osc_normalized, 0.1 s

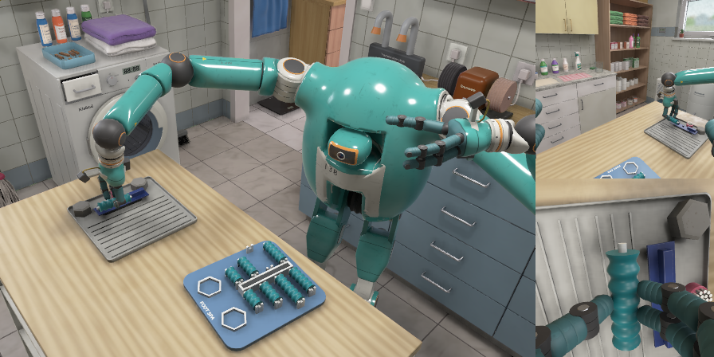R 511 -523 95, -11 -24 -96, -40 -88 26, 18, tips 0 -18 145, 12 17 146, -12 17 147. L 443 175 453, 46 -88 -7, -89 -46 -3, 126, tips 0 75 145, 12 -74 147, -12 -74 147. Base. Camera 1205 297 855, -73 -38 -56, -47 88 3

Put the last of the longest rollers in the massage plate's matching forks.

[-0.013, 0.086, 0.005, 0.009, -0.018, -0.112, 0.95, 0.000, 0.000, 0.000, 0.000, 0.000, 0.000, 0.000, 0.000, 0.000, 0.000, 0.000, 0.000, 0.000, 0.000, 0.000, -1.00, 0.000, 0.000, 0.000, 0.000, 0.000, 0.000, 0.000, 0.000, 0.000, 0.000, 0.000, 0.000]
